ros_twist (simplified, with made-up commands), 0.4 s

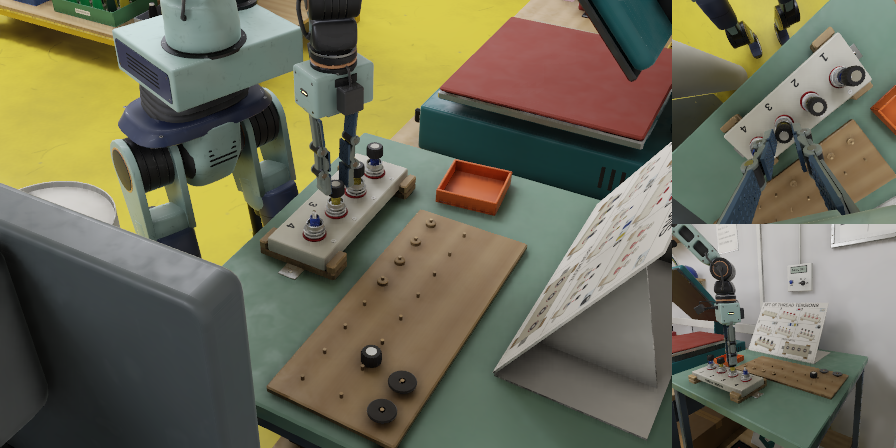R 430 -26 105, 0 0 -100, 10 100 0, 26. Base. Camera 1208 -640 771, -62 49 -61, 63 78 -1

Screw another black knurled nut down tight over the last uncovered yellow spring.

twist: {linear: {x: 0.000, y: 0.001, z: 0.000}, angular: {x: 0.00, y: 0.00, z: -0.01}}
gripper: {position: 0.041}
cmd_vel: {linear: {x: 0.000, y: 0.000}, angular: {z: 0.000}}
